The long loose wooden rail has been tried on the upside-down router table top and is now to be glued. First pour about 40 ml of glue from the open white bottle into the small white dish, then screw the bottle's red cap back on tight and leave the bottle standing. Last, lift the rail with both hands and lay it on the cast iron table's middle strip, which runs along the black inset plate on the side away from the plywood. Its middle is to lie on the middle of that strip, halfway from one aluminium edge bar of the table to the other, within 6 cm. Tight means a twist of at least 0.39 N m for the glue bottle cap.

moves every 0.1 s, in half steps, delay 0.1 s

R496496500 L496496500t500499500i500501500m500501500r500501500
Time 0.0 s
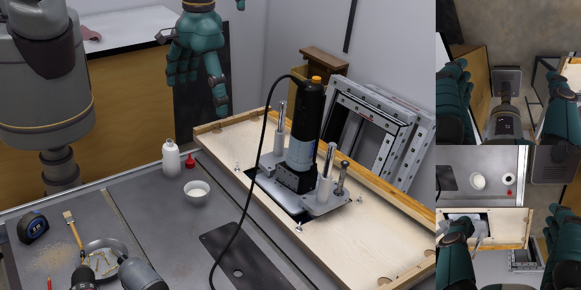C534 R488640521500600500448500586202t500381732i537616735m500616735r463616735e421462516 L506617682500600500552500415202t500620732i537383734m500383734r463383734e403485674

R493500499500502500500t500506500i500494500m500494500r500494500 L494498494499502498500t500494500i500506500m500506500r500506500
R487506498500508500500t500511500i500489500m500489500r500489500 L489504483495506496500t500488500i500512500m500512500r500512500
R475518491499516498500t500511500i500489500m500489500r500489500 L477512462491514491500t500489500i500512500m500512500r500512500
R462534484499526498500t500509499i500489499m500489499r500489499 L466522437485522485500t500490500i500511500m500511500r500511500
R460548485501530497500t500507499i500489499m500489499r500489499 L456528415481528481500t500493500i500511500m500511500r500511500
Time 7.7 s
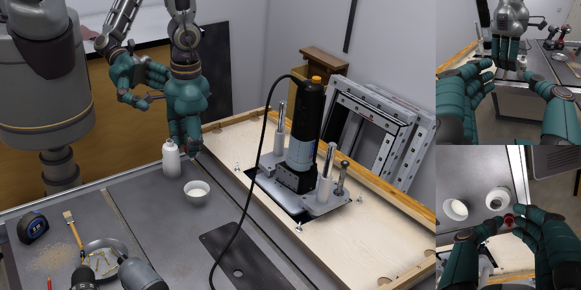C534 R479680518501600500471500596027t500473731i537524733m500528735r463524733e454484518 L452666555561522424422500437080t500555732i537447735m500447735r463447735e430563689

R497392499501502502500 L518478495
R494394494t500500499i500501500m500497499r500501500 L538460486
R488396486501502502500t500500499 L557444479e505432479
R478406468501504502500t500499500 L566434476502500499500
R470418448t500501500 L571428475
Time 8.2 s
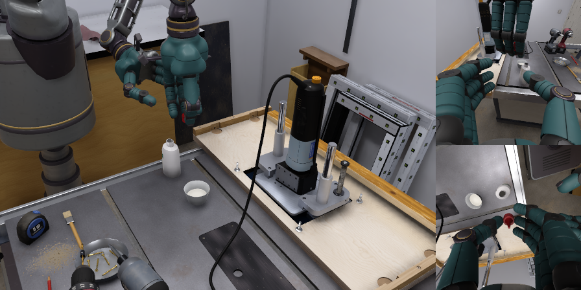C534 R478652517501600499473501596028t500472731i537525734m500528735r463525734e426465514 L460659552561522424422499437080t500555732i537447735m500447735r463447735e430555687

R459438429501502502500t500503500i500499500m500496499r500499500 L575426475
R452458415501502502500t500505499 L575426475
R448478408501504502500t500504499 L574426473e492432477
R448490408t500503499 L573428472e494436472
R448496408t500502499m500497499 L569434463
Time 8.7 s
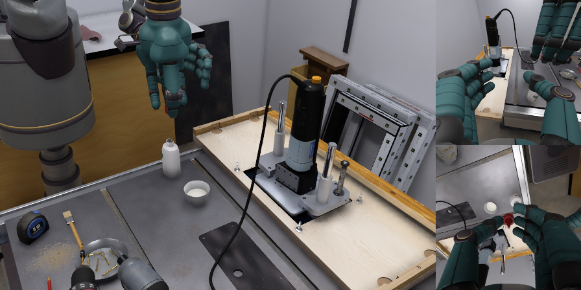C534 R468638498501600501475500597027t500472732i537525734m500527735r463525734e406458513 L481640544561522424422499438080t500555732i537447735m500447735r463447735e428534683

R449496414496502502500t500501500 L554448457
R455496424i500501500r500501500 L505498463
R462496439496502502500t500501500 L451546472
R474496460t500501500m500498500 L422572483
R483496477 L417576486e532580471
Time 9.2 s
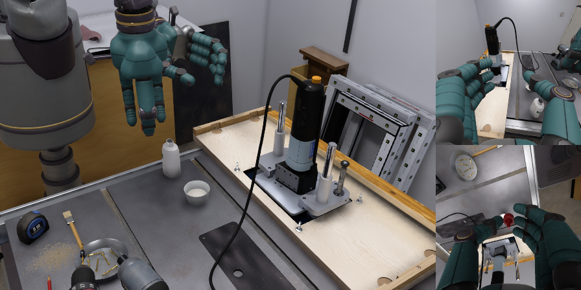C534 R456637476501600501476499597027t500472732i537525734m500527735r463525734e403457511 L488635534560523424422500438080t500555732i537447735m500447735r463447735e430531674

L419576489e529582469
R495498498t500500499 L421576488e525586471
L421576488e521588475
L421574488e516590475
Rt500502500 L425570491e512590471
